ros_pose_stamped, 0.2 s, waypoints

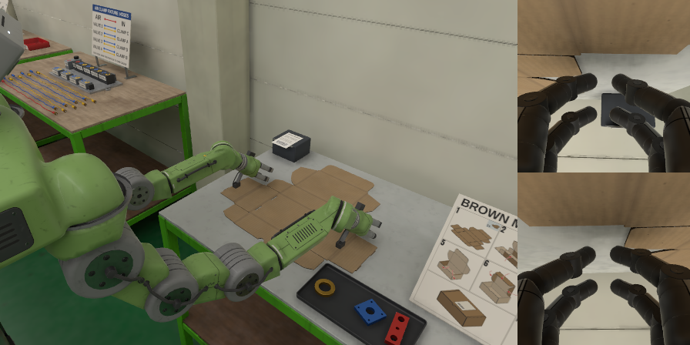R 825 -320 841, 79 -3 -62, 4 100 0, 13, tips 18 -15 147, 18 14 146, -18 14 146, -18 -14 147. L 839 114 840, 79 -3 -62, 3 100 0, 13, tips 18 15 147, 18 -14 146, -18 -14 146, -18 14 146. Base. Camera -73 -671 1614, 63 56 -54, 67 -75 0
right_pose: {position: {x: 0.8245, y: -0.3197, z: 0.8413}, orientation: {x: 0.017, y: 0.899, z: -0.008, w: 0.437}}
right_gripper: {position: 0.0126}
right_thumb: {thumb_x: 0.0184, thumb_y: -0.0146, thumb_z: 0.1466}
right_index: {index_x: 0.0184, index_y: 0.0140, index_z: 0.1462}
right_middle: {middle_x: -0.0184, middle_y: 0.0141, middle_z: 0.1462}
right_ring: {ring_x: -0.0184, ring_y: -0.0145, ring_z: 0.1467}
left_pose: {position: {x: 0.8391, y: 0.1136, z: 0.8402}, orientation: {x: 0.014, y: 0.899, z: -0.008, w: 0.438}}
left_gripper: {position: 0.0128}
left_thumb: {thumb_x: 0.0184, thumb_y: 0.0147, thumb_z: 0.1466}
left_index: {index_x: 0.0184, index_y: -0.0142, index_z: 0.1464}
left_middle: {middle_x: -0.0184, middle_y: -0.0142, middle_z: 0.1464}
left_ring: {ring_x: -0.0184, ring_y: 0.0143, ring_z: 0.1464}
base: {forward: 0.0000, left: 0.0000, turn_left: 0.000}

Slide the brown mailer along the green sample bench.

right_pose: {position: {x: 0.8239, y: -0.3197, z: 0.8414}, orientation: {x: 0.018, y: 0.899, z: -0.008, w: 0.438}}
right_gripper: {position: 0.0124}
right_thumb: {thumb_x: 0.0184, thumb_y: -0.0144, thumb_z: 0.1460}
right_index: {index_x: 0.0184, index_y: 0.0143, index_z: 0.1463}
right_middle: {middle_x: -0.0184, middle_y: 0.0144, middle_z: 0.1463}
right_ring: {ring_x: -0.0184, ring_y: -0.0148, ring_z: 0.1468}
left_pose: {position: {x: 0.8384, y: 0.1137, z: 0.8399}, orientation: {x: 0.014, y: 0.899, z: -0.008, w: 0.438}}
left_gripper: {position: 0.0126}
left_thumb: {thumb_x: 0.0184, thumb_y: 0.0145, thumb_z: 0.1460}
left_index: {index_x: 0.0184, index_y: -0.0143, index_z: 0.1463}
left_middle: {middle_x: -0.0184, middle_y: -0.0143, middle_z: 0.1463}
left_ring: {ring_x: -0.0184, ring_y: 0.0145, ring_z: 0.1463}
base: {forward: -0.0001, left: 0.0002, turn_left: 0.000}
